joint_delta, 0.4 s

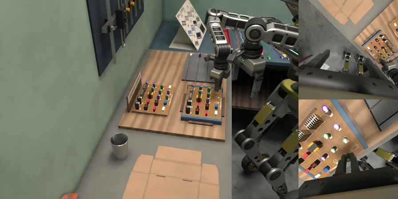R joints 100 38 -102 114 -85 82 -49, 388 -124 83, 0 -1 -100, -83 -55 1, 13. L joints 134 27 -119 70 -52 99 -144, 490 191 325, 0 0 -100, 0 -100 0, 110. Torso joints 342. Base. Camera 1054 882 905, -23 -76 -60, -95 32 -3

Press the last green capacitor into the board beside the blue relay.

R465385514384489495253487 B500500500
